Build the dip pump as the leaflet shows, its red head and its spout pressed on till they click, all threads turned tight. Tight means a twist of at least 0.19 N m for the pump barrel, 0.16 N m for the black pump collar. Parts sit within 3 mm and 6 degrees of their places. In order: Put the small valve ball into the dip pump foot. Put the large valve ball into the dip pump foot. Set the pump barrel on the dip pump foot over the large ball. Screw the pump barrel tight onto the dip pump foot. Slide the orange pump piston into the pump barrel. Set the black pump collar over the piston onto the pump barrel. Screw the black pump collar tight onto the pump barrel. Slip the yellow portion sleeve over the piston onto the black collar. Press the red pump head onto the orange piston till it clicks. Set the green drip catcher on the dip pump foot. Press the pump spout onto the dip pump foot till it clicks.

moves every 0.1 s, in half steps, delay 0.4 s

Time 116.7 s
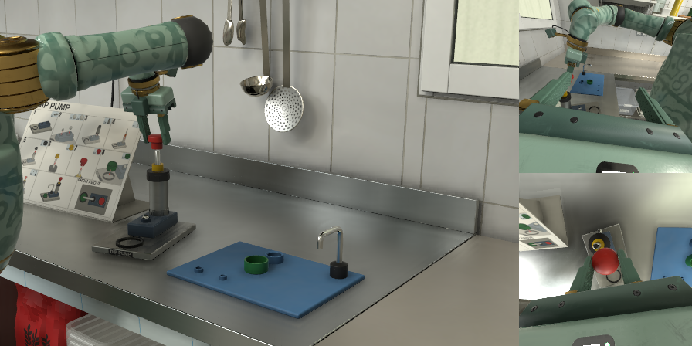C514 R448582646514595529591499458040e470522565 L384553645578507437437512423110e278567650

hold
hold
R500500500
R501500503
R504500506
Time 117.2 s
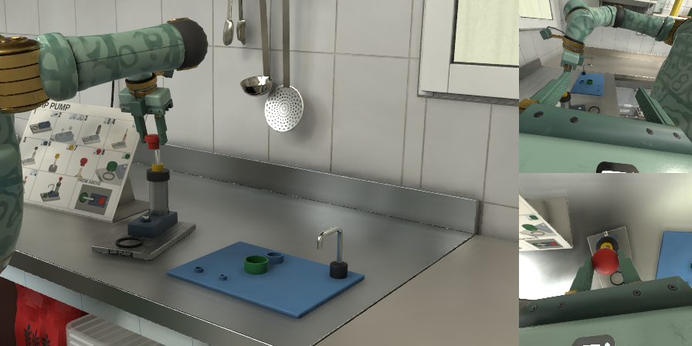C514 R447583647514595529591499459040e468522566 L384553645578507437437512423110e278567650

R505500509
R504500511
R503502508
R501504507
R501508503
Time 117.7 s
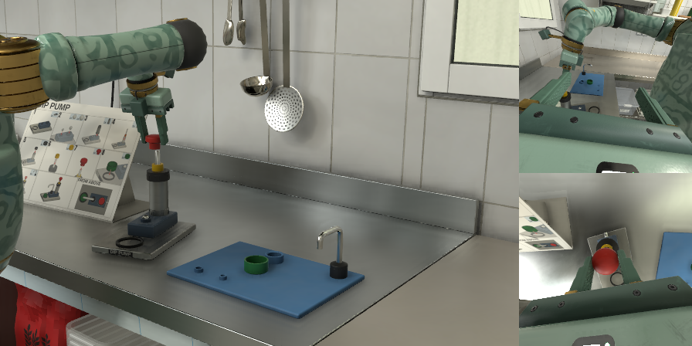C514 R448584648514595529591499459040e468523567 L384553645578507437437512423110e278567650

R500510500
R500510500
R500510500
R501512498
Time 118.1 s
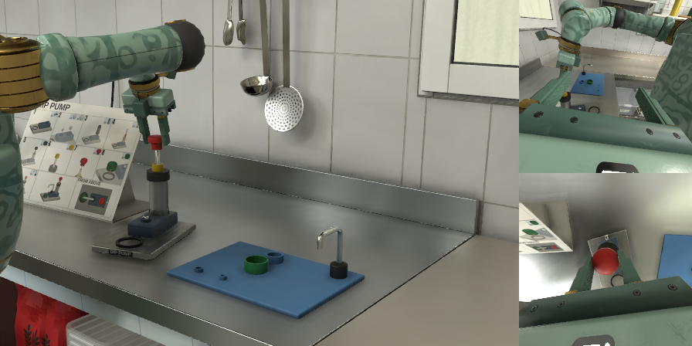C514 R448584650514595529591499459040e467523568 L384553645578507437437512423110e278567650

R501514498
R500516500
R500516500
R498520499
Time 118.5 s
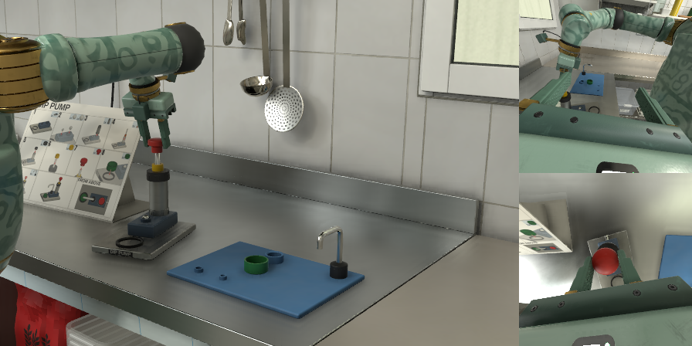C514 R448586651514595529591499459040e467525568 L384553645578507437437512423110e278567650

R500524500
R500526500
R500526500
R500530500
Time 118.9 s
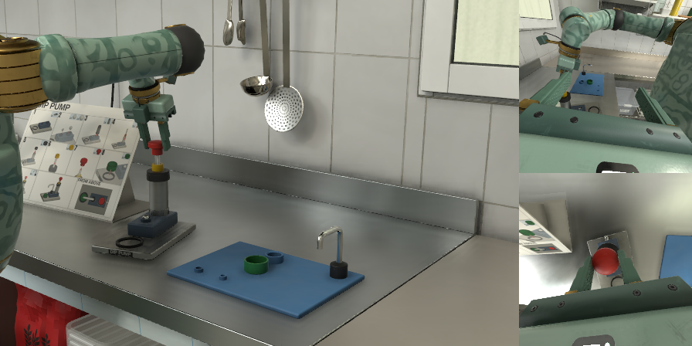C514 R448588651514594530591499459040e467525569 L384553645578507437437512423110e278567650

R500534500
R500540500
R501502503500500500500
R500498500497500501500
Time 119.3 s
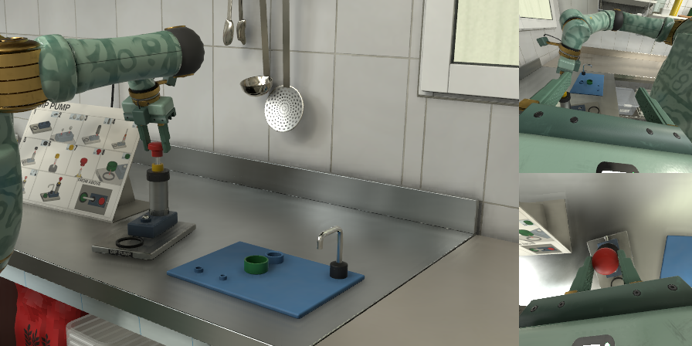C514 R448589651515594530591499459040e467526569 L384553645578507437437512423110e278567650

hold
hold
hold
R500498500
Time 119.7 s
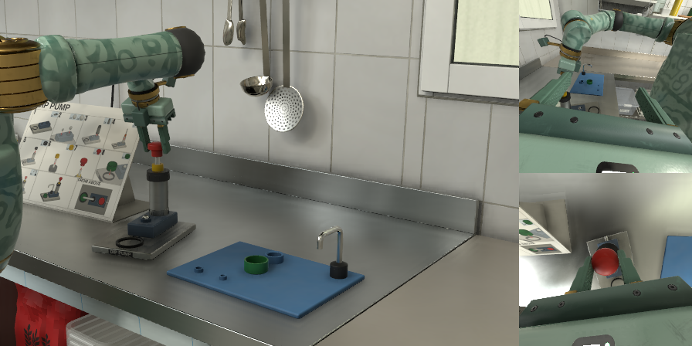C514 R449589651515594530591499459040e467526569 L384553646578507437437512423110e278568650

R498498499499500502522
R499498497
hold
hold
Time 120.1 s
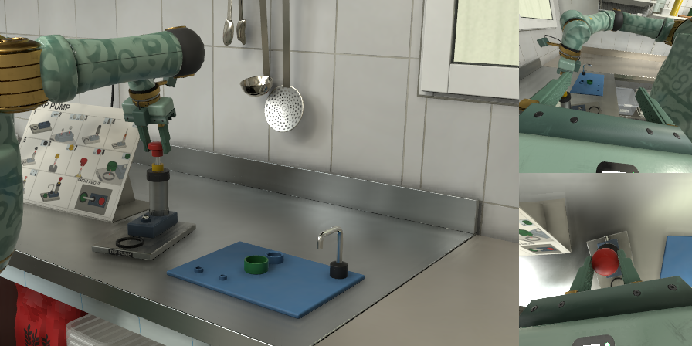C514 R448589651515594530591499459040e467526569 L384553645578507437437512423110e278567650

R499498497
R498488495
R496474489
R494462478500504500500
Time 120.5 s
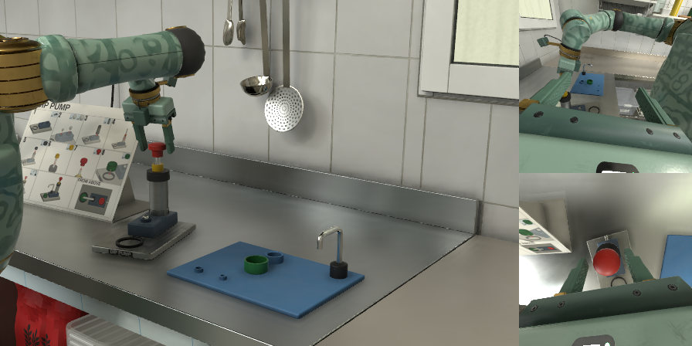C514 R448589651514594530591499459062e467526569 L384553645578507437437512423110e278567650

R497458462500508500500
R505474437500512500500
R517498414500514500500
R530520404498516499500
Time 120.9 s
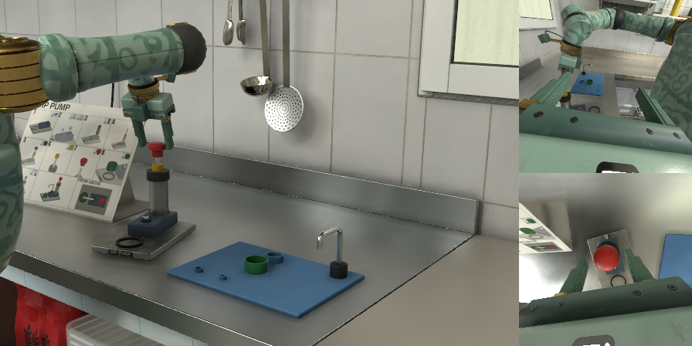C514 R448585649514594530591500458062e468525568 L384553645578507437437512423110e278567650

R539534404498516499500
R543542410500516500500
R547548416500516500500
R554550421500516500500
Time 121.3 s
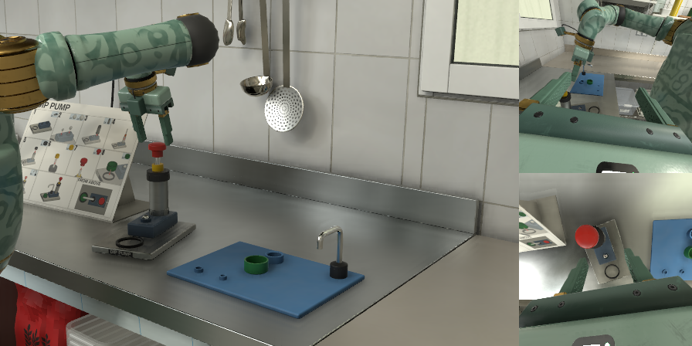C514 R450582634517594529587500450062e474520558 L384553645578507437437512423110e278567650

R560550421500518500500
R565550425500518500500
R568552429498518499500
R569550436500516500500
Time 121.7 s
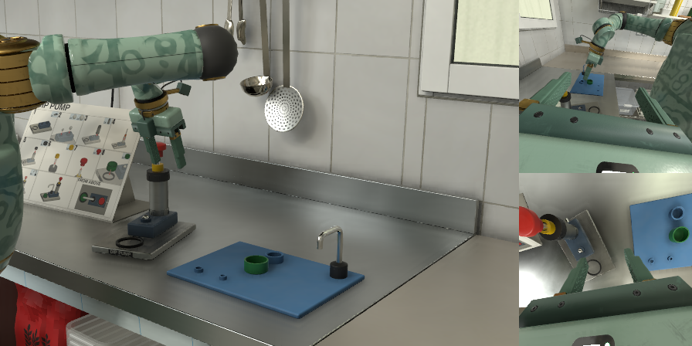C514 R459591615520594527580500440062e482524541 L384553645578507437437512423110e278567650

R573548442500516500500e502516435
R576550445500516500500
R579552449501516498500
R579556453501516498500
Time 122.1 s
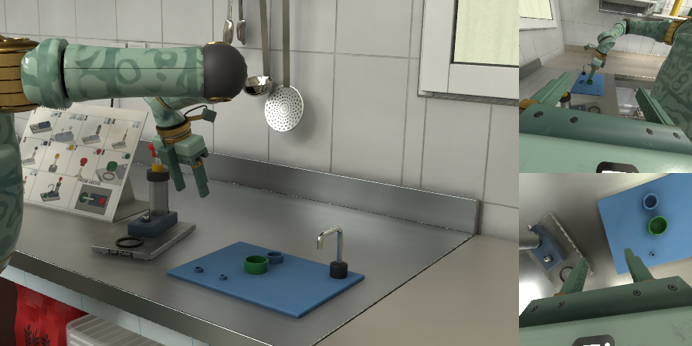C514 R474602599523594524572500430062e486531524 L384553645578507437437512423110e278567650

R574556460500516500500
R558554471500512500500
R543548481501508498500
R524534489
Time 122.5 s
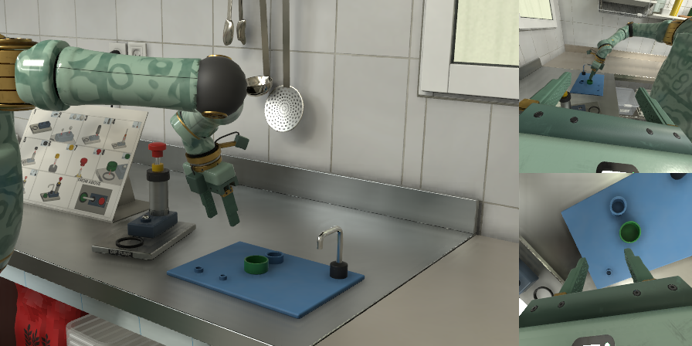C514 R490614587526594521563500422062e486535511 L384553645578507437437512423110e278567650

R511520494500502500500
R503510499
hold
hold
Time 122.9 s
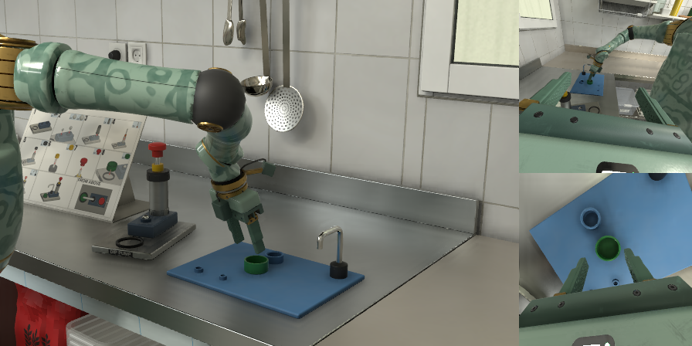C514 R502625581528594519556500417062e485539507 L384553645578507437437512423110e278567650

hold
R501506503
R504514506
R508526508
R510532507501500498500e501510522
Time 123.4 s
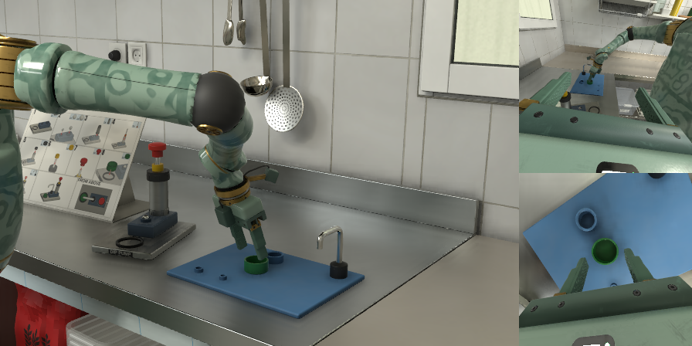C514 R503627581528594519556500417062e485541508 L384553645578507437437512423110e278567650

R508526506
R505514504
R502508501
hold
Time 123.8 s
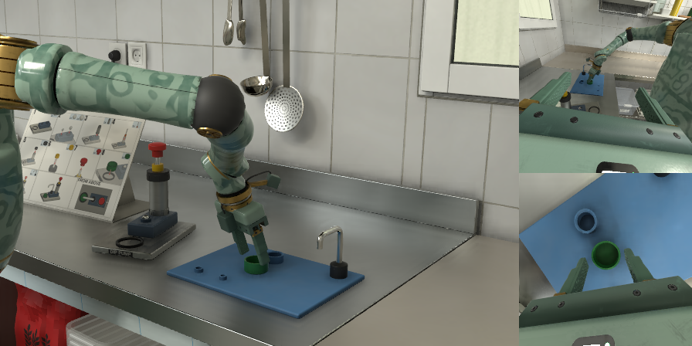C514 R504632582528594519556500417062e485542510 L384553645578507437437512423110e278567650

hold
hold
R500498500500502500484
hold
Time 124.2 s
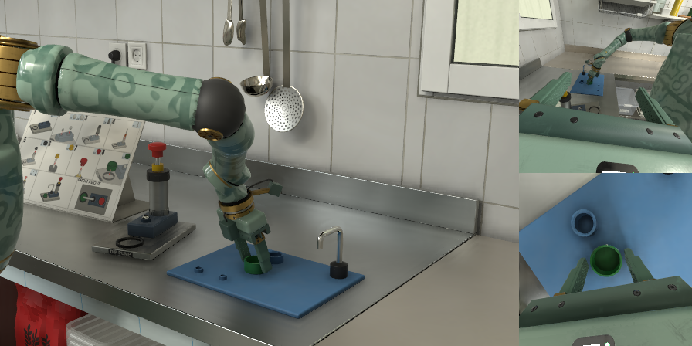C514 R506635583529594520556500417062e485544513 L384553645578507437437512423110e278567650

R500500500500500500500
hold
R496492498500498500500
R491480496
R473470502500494500500
R449466513500486500500
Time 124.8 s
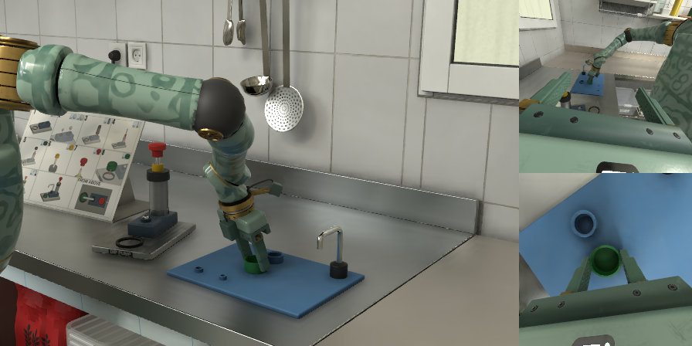C514 R506635583529594519556500417049e485544513 L384553645578507437437512423110e278567650

R425472527500480500500
R409480539500478500500
R402488547500476500500
R401492549500476500500e501502555
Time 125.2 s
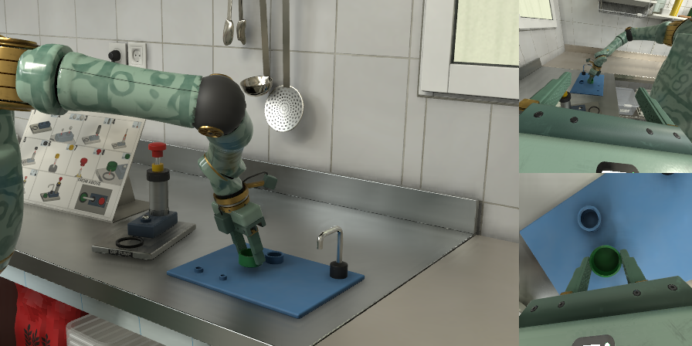C514 R501630584528594520559500419049e485542511 L384553645578507437437512423110e278567650

R400494546500476500500e498502560
R402492547500476500500e494506565
R402492547500476500500e492504570
R402492547502476501500e486506574
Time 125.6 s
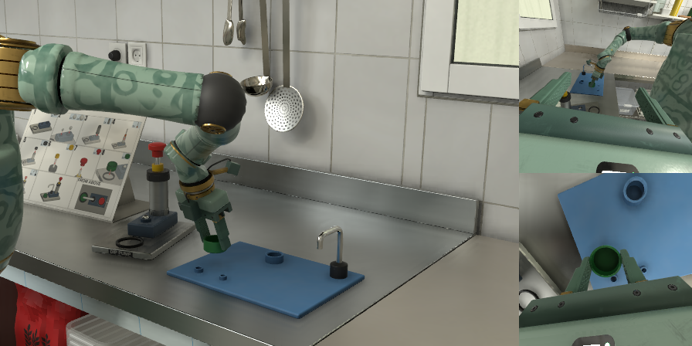C514 R482626593525594525572500430049e486542516 L384553645578507437437512423110e278567650

R402494545502476501500e481508575
R403498543500478500500e476510577
R414504539500480500500e471514572
R429510535502484501500e473514558
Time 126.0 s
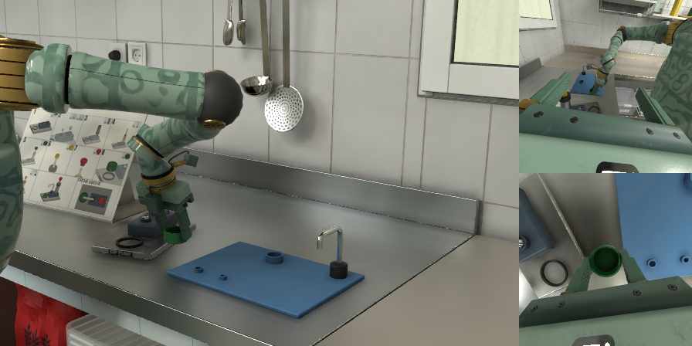C514 R460625603520594529583499444049e484543531 L384553645578507437437512423110e278567650

R449512524502490501500
R467512512500494500500
R482508506
hold
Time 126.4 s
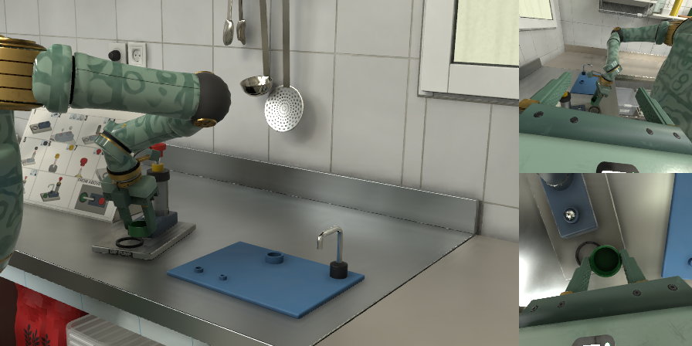C514 R441625613515593532591499458049e479545547 L384553645578507437437512423110e278567650

hold
R500498500
hold
R501500503
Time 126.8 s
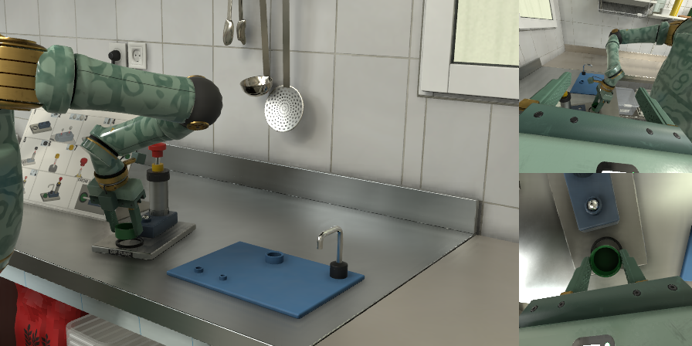C514 R434628616514593533592499462049e475547554 L384553645578507437437512423110e278567650

R504504506
R505508509
R504512506
R503516503
R502518501
R500514500
